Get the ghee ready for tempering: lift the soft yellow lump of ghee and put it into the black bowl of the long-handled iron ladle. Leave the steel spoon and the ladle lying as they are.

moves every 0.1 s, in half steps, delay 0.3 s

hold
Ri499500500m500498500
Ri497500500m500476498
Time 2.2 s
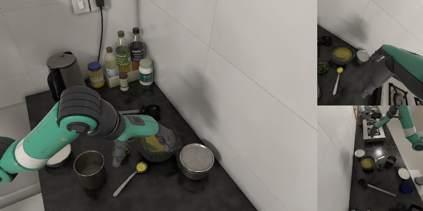C543 R489642351500600500590500544119t521486652i530630654m506630655

Ri494500500m501446482
Ri493500499m502435454
Rm502454449
Rm502481465
hold
Rm500498492
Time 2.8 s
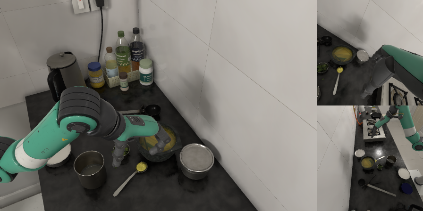C543 R489642351500600500590500544089t521486652i523627654m507564621

Ri499499500m500500494
R496508510501506497500t500506501i500494500m500500496
R489522526502516495500t500511501i500489500
R482536540504526494500t500513501i500490500
R479546545505532491500t500513500i500490499
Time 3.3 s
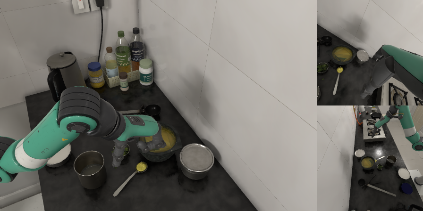C543 R489642351500600500590500544082t521487652i521623655m508554593

R482554546504534490500t500512500i500489497
R483560544504534490500t500511499i500488492
R483562539505534491500t500511494i502488484
R486564536505534491500t502512486i503489484
R488566533504534490500t502510483i502491490
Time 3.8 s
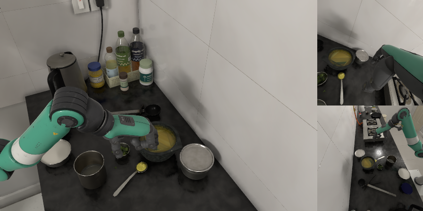C543 R485654362508600503598491518052t522507653i522604653m508554593

R489568532504534490500t502507486i501497496
R492570529506532489500t500506493i500497499
R493572526506532489500
R495570524504534490500
R497572525505534491500t500502500
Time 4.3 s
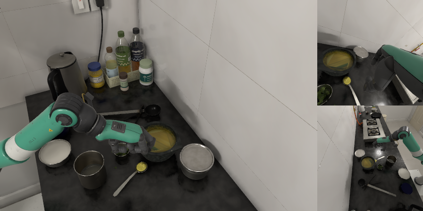C543 R482672372518598504597483485028t524524634i525589635m508554593

R500572522505532491500t501501500
R500568517503526492500t501503499i501497499m500500498
R503560514502516495500t501500500i500500501m501500500
R504546509t500501500i500501500m500500501
R502528506m500500501
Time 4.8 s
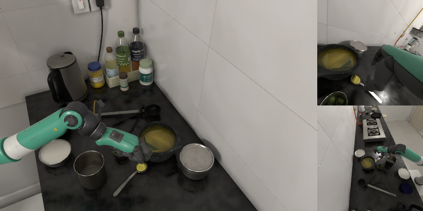C543 R481689378527596502587476457023t524528633i525588635m508554593

R501512502
R500502500
hold
hold
R502508506
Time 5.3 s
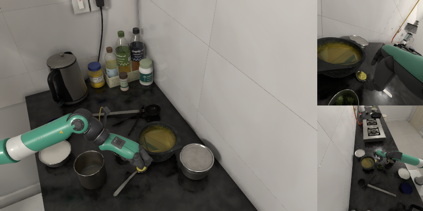C543 R482700380529596501583475451021t524529633i525588635m509554593

R506522515
R508536520
R509546518
R507546512
R502538506
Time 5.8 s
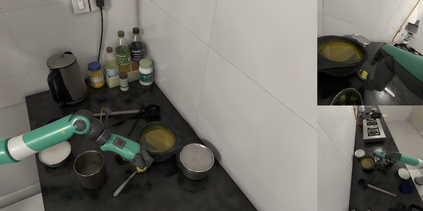C543 R483703382529596501584475451021t524529633i525588635m509554593

R501526502
R500518500
R500510500
hold
hold
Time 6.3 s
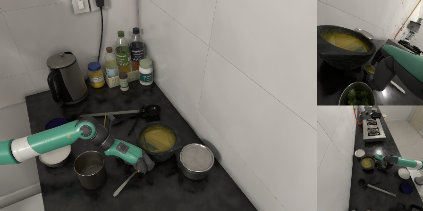C543 R484713384529596501584475451022t524529633i525588635m509554593

R500504500t500503500i500497500
R500502500t500509501i501492501
R498500501t500501500i500500501
Rt500503499i500499499m500500498
R498502501t500503498i500498498m500499496
R496502502
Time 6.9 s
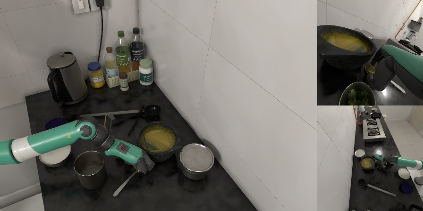C543 R484713384529596502584476451015t524533634i526583635m509554593

Rm500500496
R498500501t500502500i500498500m500500496
R496500502m500500496
Rt500502500i500498500m500500496
R498500501t500502500i500497500m500500496
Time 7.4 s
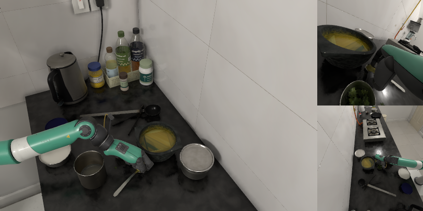C543 R484714385529596501584475451011t524536632i526582634m509554588

R498500501t500501500i500498500m500500496
Rm500501498
Rm500501500
Rm500501502
Rm500500503
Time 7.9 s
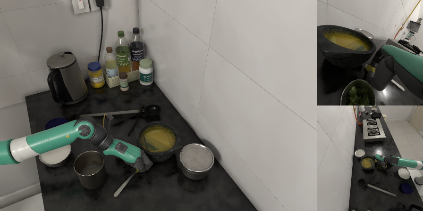C543 R483713385529596501584475451009t524538632i526580635m509554581

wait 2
R498498501m500500501
R499496503
R499496503
R498494501
R498492501
R498492501
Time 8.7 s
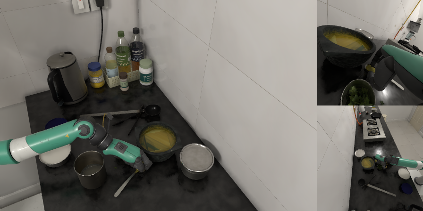C543 R483713385529596501584475451009t524538632i526580634m509555585

R498490501t500501500i500499500
R496486502t500500501i500499501m500500508
R498480501t500503501i500496501
R500476500t500500501i500500501
R498466496509498496500t500503499i500498499m500500499
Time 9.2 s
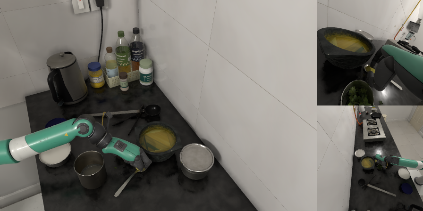C543 R482711385529596501584475451008t524538632i526579634m509555585

R496458495519496494500t500499500i500499500m500500501
R495460493519496494500t500501499i500497499m500499500
R498478494t500499501i500500501m500500501
Ri500499500
R500502500t500502499i500498499m500500498
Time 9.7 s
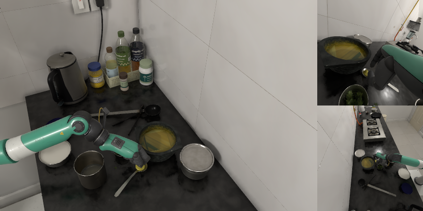C543 R481703385532595508584476451005t524540633i526576635m509554592

R500500500t500499500i500502500m500500501
R503502501498500501500t500493500i499508500m500500501
R507508501496500502500t500488502i499513500
R509514501494500502500t500490502
R510518503493500503500t500495500i499505500
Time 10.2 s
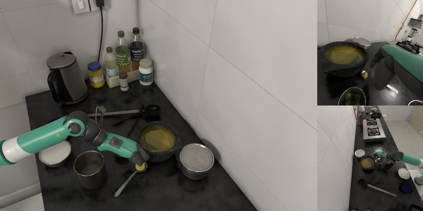C543 R481700385533594512584477450005t524540633i527576635m509554592

R508522503490502502500
R505524502488502503500
R503528501491502504500
R503528501494500502500
R503526501
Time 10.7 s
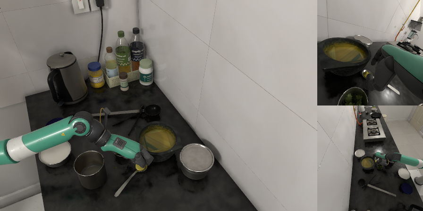C543 R483705385531595505584476452021t524529633i525588635m509554593

R500522500
R500518500
R500514500
R500508500
hold
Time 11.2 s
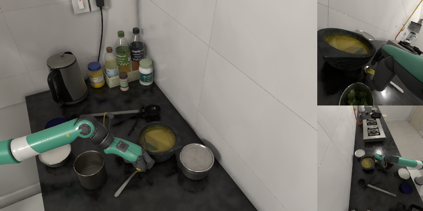C543 R484712385529596502584475452021t524529633i525588635m509554593

hold
Rt500504500i501496500
R500502500t500510500i501491500
Rt500501500i500499500
Rt500503499i500499499m500500497
Rt500503499i500499499m500499496
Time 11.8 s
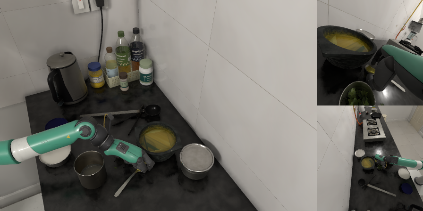C543 R484713385529596502584476452019t524530633i526585635m509554593

Rt500503499m500500496
Rt500503499i500497499m500500496
Ri500498500m500500496
Rt500501500i500500501m500500496
R498500501t500500501m500500497
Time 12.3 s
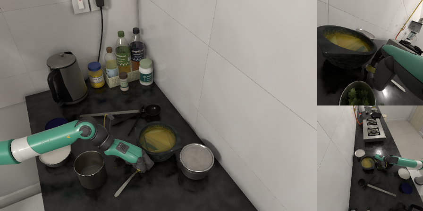C543 R484714385529596502584475452011t524536632i526581634m509554588

R496500502501500502500i500499500m500501498
R498500501502500504500t500501500m500501500
R498502501502500506500m500500501
R498502501502500506500
R499502503503500507500m500500501
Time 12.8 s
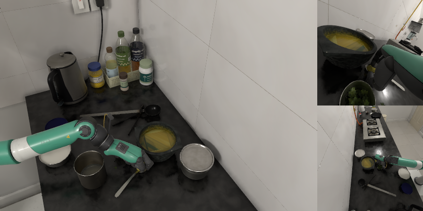C543 R483714385528596502585476452010t524537633i526581635m509555583

R499502503505500507500i500498500
R498502501505500507500t500501500
R496502502503500507500t500502500m500500499
R498502501502500506500t500502499i500497499m500500498
R498504501502500504500t500503499m500500497
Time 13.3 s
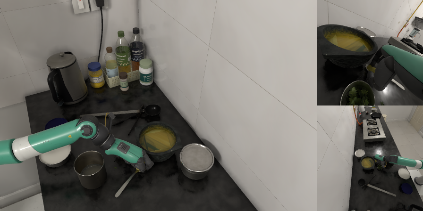C543 R483714386523597505586482452010t524537633i526580634m509555585

Rm500500497
R500502500501500502500m500501497
Rm500501497
Ri500497500
hold
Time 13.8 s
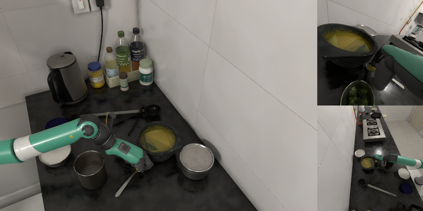C543 R482714386519598507586486451008t524539632i526579634m509555581

Rt500502500
Ri500497500
Rt500503500
R498500501
R496498502
R496496502m500500501
R499494503t501503499i501496499
R499492503
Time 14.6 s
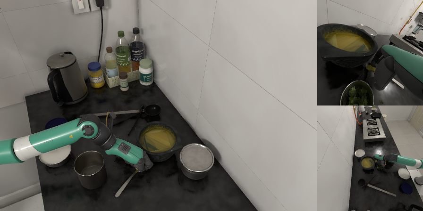C543 R482714386519598507586487451006t524540633i526578635m509556579

R498490501m500500499
R498488501t500503499i500497499
R498486501
R500480500i500497499
R500474500502500499500
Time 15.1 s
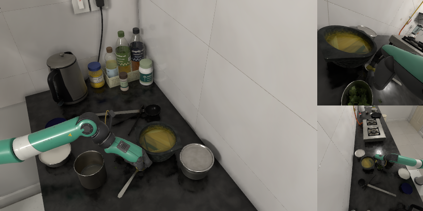C543 R481712386519598507586487451003t524542632i527576635m509556579

R498464496512500497500t500503500
R495456493519498494500
R493448488527496491500
R492444486530496490500t500501500m500500501
R492444486530498490500i500498500m500500502
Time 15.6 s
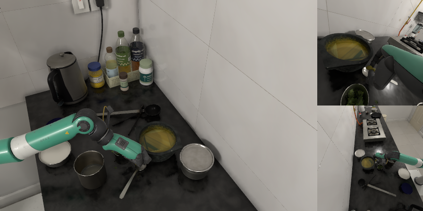C543 R481705386521597513586488451002t524543632i527575635m509556579

R492456490527498491500i500499500m500499503
R496474495516498496500m500499504
Rt500500501m500499505
R500500500m500500505
Rm500500504
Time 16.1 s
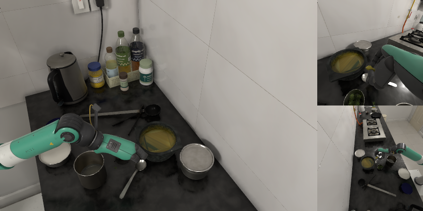C543 R479691384528588537587493451001t524544633i527575635m509555581

Rm500500503
R496496502m500500503
R488480507
R478466515m500500502
R472458531502502499500
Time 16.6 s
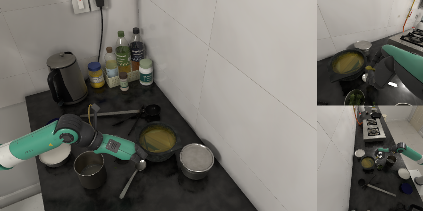C543 R479690384528588538587494451001t524543634i527575635m509554588

R473458550504504498500
R477462570506504500500m500500501
R483470585508504499500
R492480592508506499500
R502490594508506499500
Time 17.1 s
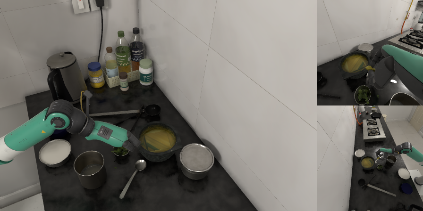C543 R473681393530587539586494449001t524543634i527575635m509554590

R511498595508504499500
R514504594507504497500
R520514591507506497500
R527520588509506496500
R535526585510506498500
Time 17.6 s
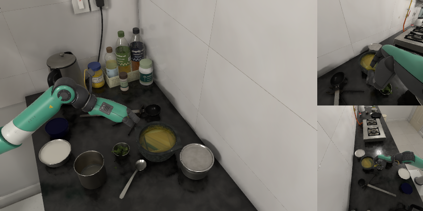C543 R473677419533584543583496444001t524543634i527575635m509554591

R537532580508506499500
R541540574507506497500
R544546566507506497500
R545552557507504497500
R541554544506504498500
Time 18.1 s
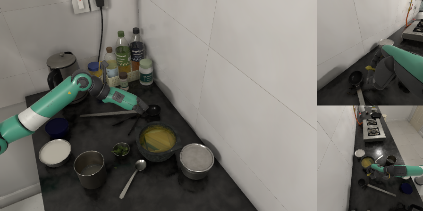C543 R483685445538579547579499438001t524543634i527575635m509554591

R536554531504502498500
R529550523
R520544513
R516536507
R509528501
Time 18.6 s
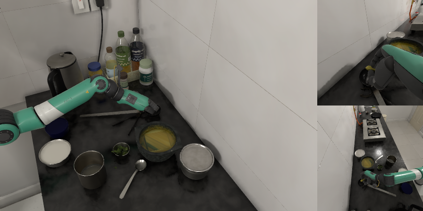C543 R493698456540577549577501436001t524543634i527575635m509554591

R506516500
R503508501
hold
hold
R499498498
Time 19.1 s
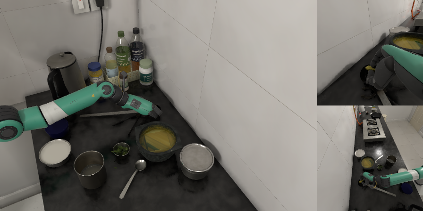C543 R496706458540577550577501436001t524543634i527575635m509554591

Rt500497500i500502501
Rt500489502i499510501m500500501
Rt500483501i498517501m500500502
Rt500485502i498515501
Rt500489501
Rt500495500
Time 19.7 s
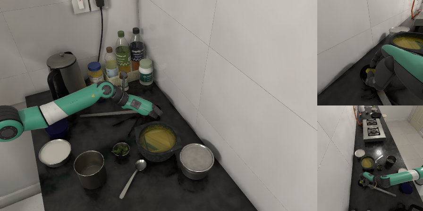C543 R496706458541577550577501436011t524536635i526581636m509554592

Rt500498499i499502500
hold
hold
hold
hold
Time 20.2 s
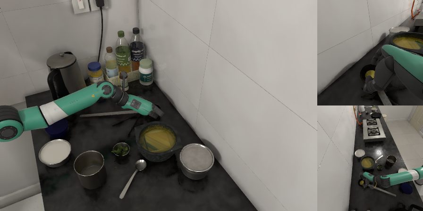C543 R496706458541577550577500436030t524523635i524593637m509554593

hold
R500494500
R500486500
R497470497
R493456494
R487440484
R477432475
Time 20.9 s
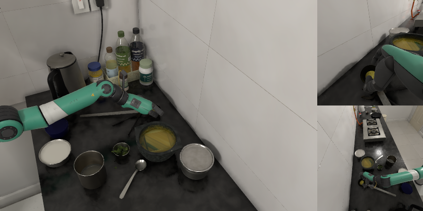C543 R496703457541577550577500436031t524523635i524594637m509554593

R467434466
R465444460
R465456460
R469466465
R480480478
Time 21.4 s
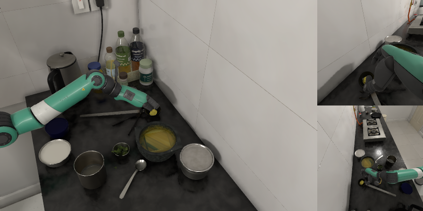C543 R490687451541577550577500436031t524523635i524594637m509554593

R492494490
hold
hold
hold
hold
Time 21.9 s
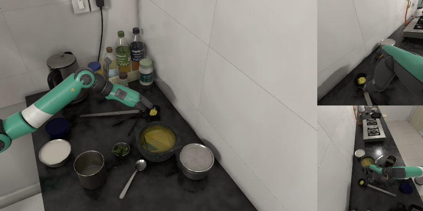C543 R484681445541577550577501436031t524523635i524594637m509554593

hold
hold
hold
hold
hold
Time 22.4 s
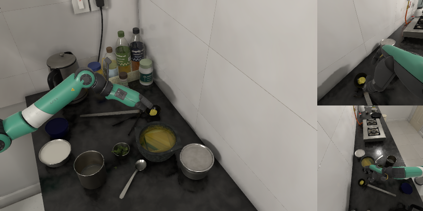C543 R484681445541577550577501436031t524523635i524594637m509554593

hold
hold
hold
hold
hold
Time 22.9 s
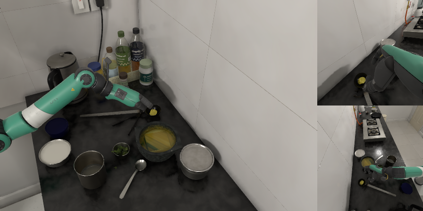C543 R484681445541577550577501436031t524523635i524594637m509554593

done
